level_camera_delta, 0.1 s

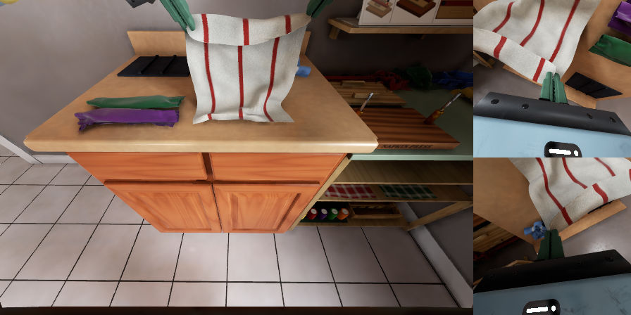R 147 34 403, -22 74 64, -96 -29 2, 2. L -98 57 409, 24 74 62, -96 27 5, 2. Base. Head 0 49. Camera 1157, 0 75 66, 100 0 0

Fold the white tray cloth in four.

R500517517498499501498 L501516518498501498498 E501500
